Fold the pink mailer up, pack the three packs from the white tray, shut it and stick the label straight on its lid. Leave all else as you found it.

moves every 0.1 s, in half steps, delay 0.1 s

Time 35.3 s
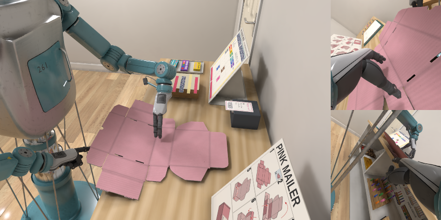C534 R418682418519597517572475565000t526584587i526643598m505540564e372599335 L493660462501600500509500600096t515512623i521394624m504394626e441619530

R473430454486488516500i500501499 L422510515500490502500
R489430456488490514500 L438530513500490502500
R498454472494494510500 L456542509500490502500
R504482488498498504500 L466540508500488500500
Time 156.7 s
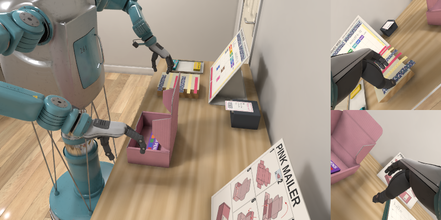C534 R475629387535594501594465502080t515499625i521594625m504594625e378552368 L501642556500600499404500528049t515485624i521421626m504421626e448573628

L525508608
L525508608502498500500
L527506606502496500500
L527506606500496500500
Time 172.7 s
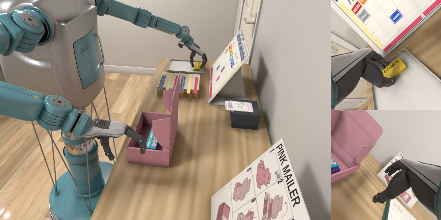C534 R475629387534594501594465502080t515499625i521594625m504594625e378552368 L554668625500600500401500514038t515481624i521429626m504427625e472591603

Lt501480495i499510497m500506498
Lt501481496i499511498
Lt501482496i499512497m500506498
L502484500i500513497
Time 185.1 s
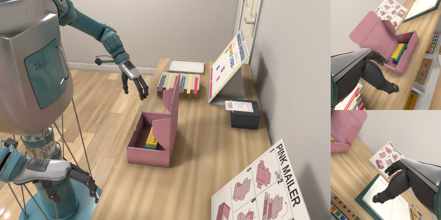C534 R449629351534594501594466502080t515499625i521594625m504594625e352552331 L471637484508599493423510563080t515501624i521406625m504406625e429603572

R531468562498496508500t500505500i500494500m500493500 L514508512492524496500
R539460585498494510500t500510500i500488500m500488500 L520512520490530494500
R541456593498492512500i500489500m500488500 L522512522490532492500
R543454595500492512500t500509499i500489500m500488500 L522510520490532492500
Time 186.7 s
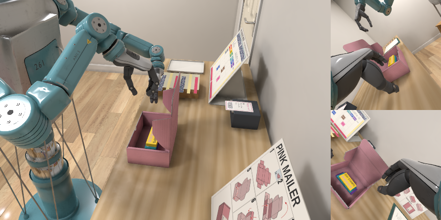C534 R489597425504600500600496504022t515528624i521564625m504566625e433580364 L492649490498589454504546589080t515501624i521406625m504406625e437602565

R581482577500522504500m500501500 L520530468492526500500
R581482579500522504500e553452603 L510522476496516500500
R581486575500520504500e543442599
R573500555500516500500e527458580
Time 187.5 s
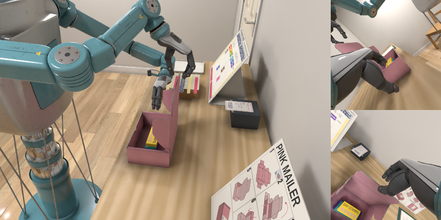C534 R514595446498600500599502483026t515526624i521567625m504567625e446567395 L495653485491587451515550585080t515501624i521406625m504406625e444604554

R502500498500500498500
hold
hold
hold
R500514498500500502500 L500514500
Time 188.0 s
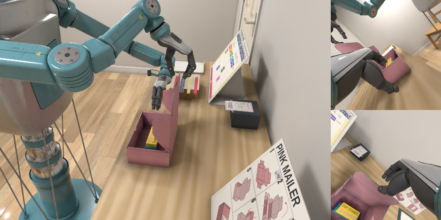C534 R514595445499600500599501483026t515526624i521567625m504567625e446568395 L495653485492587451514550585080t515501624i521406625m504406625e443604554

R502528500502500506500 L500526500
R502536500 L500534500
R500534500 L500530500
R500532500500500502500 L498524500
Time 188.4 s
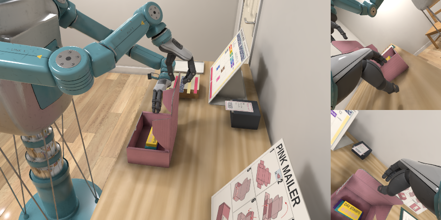C534 R514601445496600501599504483026t515526624i521567625m504567625e446571395 L495658485492586449515551585082t515501624i521404625m504403624e444606551

R500532500 Li500502500
R502522500 Lm500505501
R502508498 Li499504501m500506502
hold
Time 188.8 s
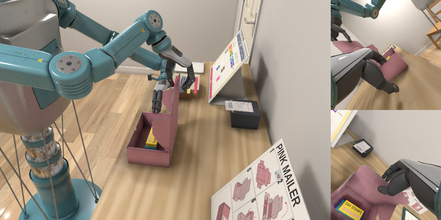C534 R514606445495600501599505483026t515526624i521567625m504567625e446573395 L495658485492585448514552584083t515501624i521403625m504402624e444606551

Li499505501m500507502
Lm500507502
Li500505500m500508502
Lm500508502
R504500500 Li500505501m500509502
hold
Lm500510501
R502502498
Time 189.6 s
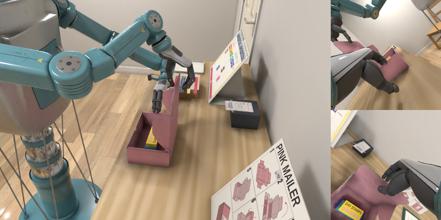C534 R514606445496600501599505483026t515526624i521567625m504567625e446573395 L495658485492585448515553584081t515501624i521407626m504404625e444606551

Li500502500
Lm499511501
R502502500498500494500t500506500i500495500m500495500
R498500500498500486500 Li500501500
R496502500498498480500i500494500m500495500 Lm500512500
R496502500496498478500t500505500i500494500m500495500
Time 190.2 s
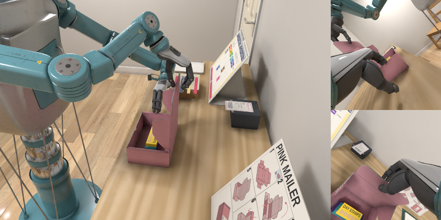C534 R514606445504600499599496484016t515532624i521563626m504563625e445575392 L495658485492585448515553584080t515501624i521407625m504404625e444606551

R496502502496500478500t500504500i500494500m500495500
R496502502496500478500t500504500i500494500m500495500 Li501500500
R496502500496500478500t500505500i500494500m500495500 Li500499500m500512501
R496502500496500478500t500505500i500494500m500495500
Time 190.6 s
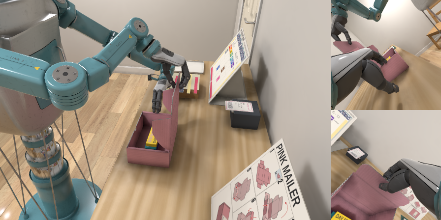C534 R513605446521598497596479485005t515536625i521556626m504557625e443578388 L495658485492585448515553584080t515501624i521407625m504404625e444606550

R496504500496500478500t500505500i500494500m500495500 Lm500513500
R496504502496500478500t500502500i500498499m500497500e496504488 Li500499500
R494504502496500476500t500508497i500494497m500499499
R490508500494500470500t502515494i499489495m500497498 Lm499514500
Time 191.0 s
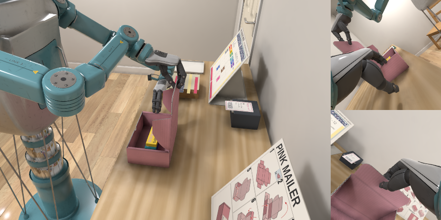C534 R513605446537593494591462485001t515538625i521553626m504554626e442580386 L495658485492585448515553584080t515501624i521407625m504404625e444606550

R486510502494500466500t502520491i499486494m501495496 Li500498500
R484510502494500464500t502519492
R484510502494500464500i499485494m501494497 Lm500514501
R486512502492500464500
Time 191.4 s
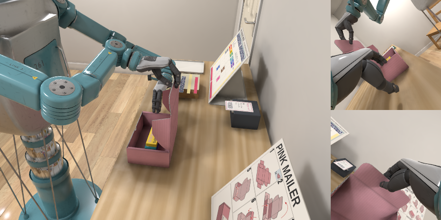C534 R510606446560580491579440487000t516540624i522553626m505554625e440586383 L495658485492585448515553584081t515501624i521406625m504404625e444606550

R486512502492500464500 Li501499500m500515501
R486514504492500464500e492520504
R486518504492500464500e494520508
R484524504492500464500e492526510
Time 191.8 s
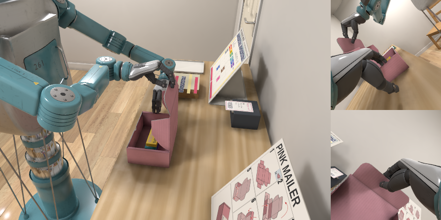C534 R506607447578561487560421490000t516540624i523554626m505554625e438590384 L495658485492585448515553584081t515501624i521405625m504405625e444606550

R482528504492500464500e490532514
R480530504492500464500e486538516
R482534504492500464500e478548518 Lm500515500
R484536504492500464500e472554522
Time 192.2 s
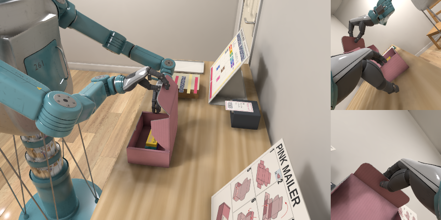C534 R502610447592538485537407494000t516541623i523553626m505554625e435598386 L495658485492585448515553584081t515501624i522405625m504405625e444607551

R486540502492502464500e470554526
R488544502492500464500t502516494i496484493e468552530
R498548500492500466500e470550536 Lm501515500
R512550498494500468500e475540546 Li500501500
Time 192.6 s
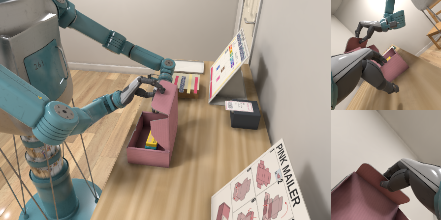C534 R499616448598511484511401498000t515541624i519554626m505554625e428608392 L495658485492585448515553584081t515501624i522405625m504405625e444606550

R518542496494502476500
R514524496 Li499501500
Rt504517493i502485494
hold
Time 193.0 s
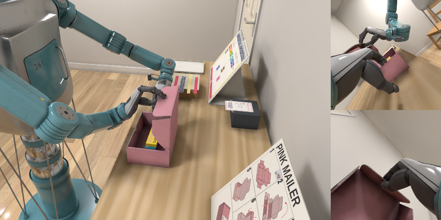C534 R500621448599499484499400500000t515540624i519553626m505554625e427612398 L495658485492585448515553584080t515501624i521405625m504405625e444606550

R506506496500500502500 Lm500515500
hold
hold
R504514500500502506500t502514495i498489495m500496498
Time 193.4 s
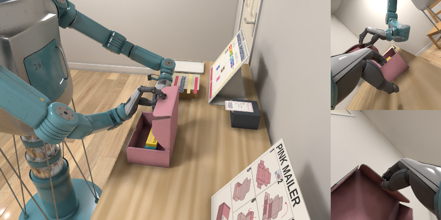C534 R501621448599499484499400500000t516540624i522553626m505554625e427612397 L495658485492585448515553584080t515501624i521406625m504406625e444606550

R502524500502502512500t501505499i499496499m500499500
R500526500502500518500t500499500i500501500m500501500
R500524500502500524500t500499500i500501500m500501500 Li500501500
R502524500504500528500t500499500i500500499m500500499
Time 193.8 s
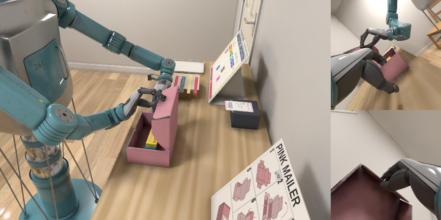C534 R500624448598509484509400499006t516538625i523558627m505559627e426612395 L495658485492585448515553584080t515501624i521406625m504406625e444606550

R504524500506502530500t500499499i500499498m500499498
R508524500504502532500t500496499i500504499m500500498
R512522498504500532500t499490499i500511499m500506498
R516520496504500532500t499484499i500515498m500510498 Lm500515501
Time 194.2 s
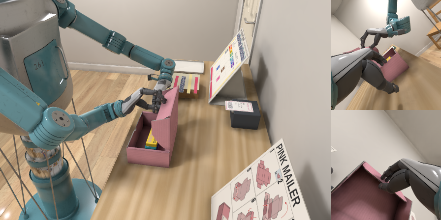C534 R500628448595529485528404495017t516532624i523563626m505566626e425613392 L495658485492585448515553583080t515501624i521406625m504406625e444606550

R520518494506500532500t499482500i498517498m499515497
R522518494504500528500t500485500i498513499m499515496
R526520494504502522500m499512497e510490496
R526520492502502516500i499502501m499508498 Li501501500
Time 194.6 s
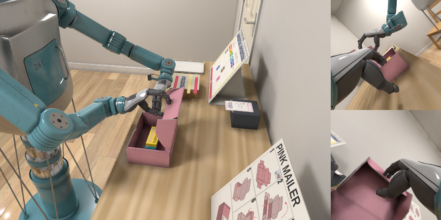C534 R503632447588546486545411493055t515514624i522584625m504585623e426611390 L495657485492585448515553583080t515501624i521406625m504405626e444606551

R524520494m500500502
R520516494500500506500m500495503
R516516496i499494500m500493502 Lm500515500
Ri500494500m500495501
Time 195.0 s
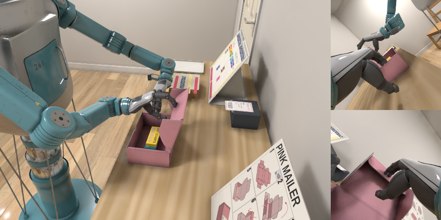C534 R507635447586550486549413493057t515512624i521583625m504586625e426611391 L495657485492585448515553583080t515501624i522406625m504405626e444607551

R506508498i500496500m500495500
Ri500497500m500495500
R500504500 Li499500500
R476492504i500498500
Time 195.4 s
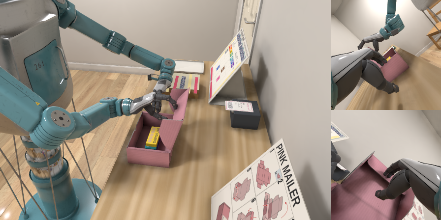C534 R507635447586550486549413492054t515512624i521580625m504582625e426611391 L495657485492585448515553583080t515501624i522406625m504405625e444607551

R454478507502500504500m501497500
R454452507504502514500i501500500e500492476 Lm500515499
R466432506504502526500i500502500e512478476 Li500499500
R482420504504500532500e520468480
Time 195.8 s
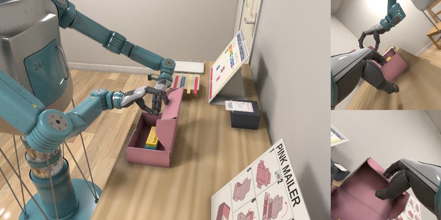C534 R497626448580558487557419490052t515512624i521579625m505579625e426609386 L495658485492585448515553583080t515501624i521406625m504406625e444607551

R492422502506500536500i500502500m500500501e524466490 Li500499501
R502428500506500536500m499502500e526466498
R510438498506500536500e528466506
R518448498506500536500e528466510 Li500501500
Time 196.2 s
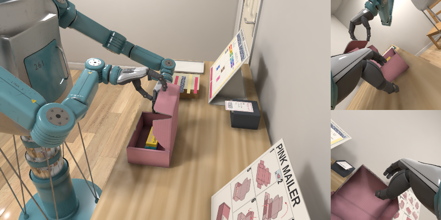C534 R496612448563577489576437488054t515512624i521581625m504580625e432602385 L495658485492585448515553583081t515501624i521404626m504406625e444606550

R524458498506500536500m500501500e526466514 Lm501515500
R530472496506500536500e524468516 Li500502500
R534484494506500536500e522470516 Lm500515501
R536494494506500536500e520472518
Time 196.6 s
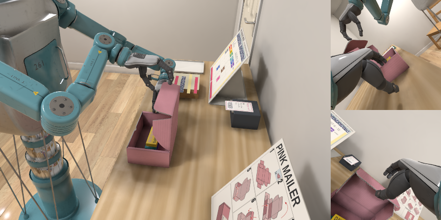C534 R501606448540591493590459486054t515512624i521581625m504581625e437595389 L495658485492585448515553584081t515501624i521405626m504406625e444606550

R536502494506500536500e518474520 Li500502500
R538506494508502536500e518472522
R538506494508502534500
R538506492506500534500
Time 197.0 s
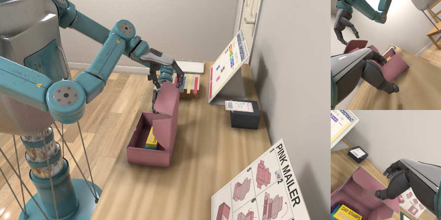C534 R507606447514599497598485484054t515512624i521581625m504581625e441589394 L495657485492585448515553583080t515501624i521406626m504406625e444606551

R534506494506500530500
R520504496504500518500 Li501502499
R508502498
hold
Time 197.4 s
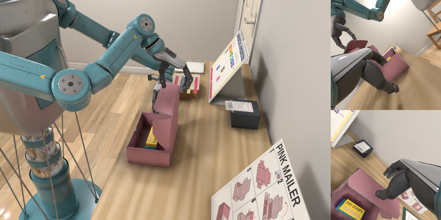C534 R511607446500600500599500484054t515512624i521581625m504581625e443585397 L495658485492585448515553583080t515501624i522407625m504405625e444606551

hold
Li500500501
R502502500
Li499499501
hold
R502504502
hold
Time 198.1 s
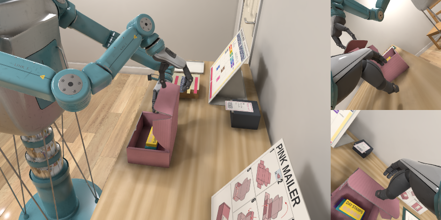C534 R511607446500600500599500484054t515512624i521581625m504581625e443585397 L495658485492585448515553583080t515501624i521406626m504405625e444606551

R502502500
hold
Lm500516500
R508512504500500502500
R520532510502500506500 Li500499500
R512546514
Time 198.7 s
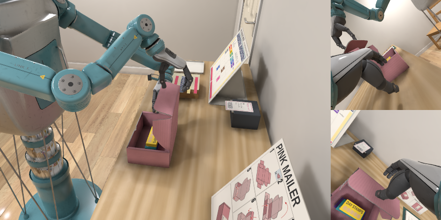C534 R512609447499600500599501484054t515512624i521581625m504581625e443585399 L495658485492585448515553583080t515501624i521406626m504405625e444606551

R484548512500500498500
R460544509
R452542507500500500500 Li500500499
R452542507500500506500
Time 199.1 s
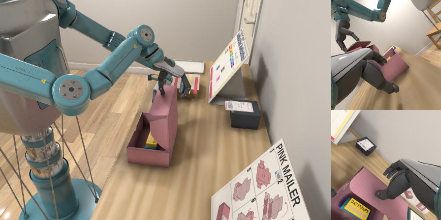C534 R507618449499600500599501484054t515512624i521581625m504581625e440593398 L495658485492585448515553583080t515501624i521405626m504405625e444606550

R454546507500500506500
R458550507500500502500
R460554507498500496500
R462556506498500488500e472536482 Lm500516499
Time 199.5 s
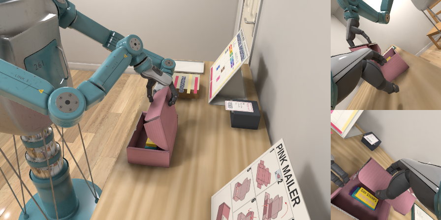C534 R497627451498600500599502484055t515512624i521582625m504582625e435601395 L495658485492585448515553583080t515501624i521405625m504405625e444606551

R466560506496500482500e468538478
R470562504496500476500e464542480
R472560506494500468500t499502501i500498500e462544482 Li500500501
R472552506492500464500t500505500 Lm500515500
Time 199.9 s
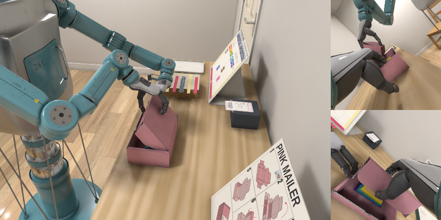C534 R490638452514599498598486484058t515510624i521583625m504583625e428609391 L495658485492585448515553583080t515501624i521405625m504406625e444606550

R472546504492500462500t500510500i500495500m500497500
R472538506496500476500
R474526508500500502500t500507500 Li500501500
R478516510504500522500m500495499
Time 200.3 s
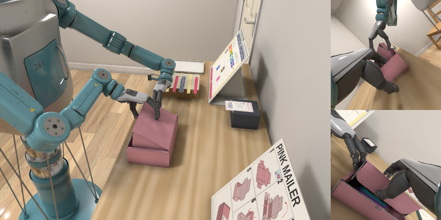C534 R485646453534594494593465485053t515515625i521582626m504583625e422615390 L495658485492585448515553583080t515501624i521405626m504406625e444606550

R482510510506500534500m500497500 Lm500515501
R488516508508500538500t500504499i500495499m500495499e510492510 Li500501500
R494526504507500540500t500501500i500498500m500498500
R498528502506500532500t500494500i500503500m501500500
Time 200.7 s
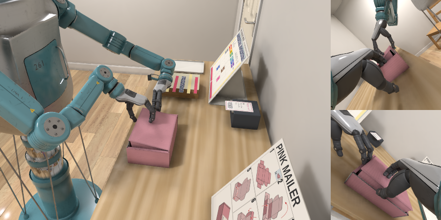C534 R480649455511599498598489483045t515519624i521578625m504580625e423614392 L495658485492585448515553584081t515501624i521405625m504405625e444606550

Ri500505500m500502500
Ri500504500
R502506500500500502500t500498500 Li500502500
Rm500501501
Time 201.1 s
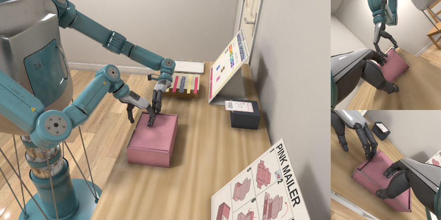C534 R479652455501600500599499483053t515513625i521581625m504581625e424614393 L495657485492585448515553583080t515501624i521406625m504406625e444606550

hold
Rm500500501
Ri500503501
Lm501515500e494510496
Rt500499500i500504501m500502501 Lt500498500i500503500m501512500
R504492498t500493500i500510500m500508501 L498512502t500492500i500508500m500503500e490512496
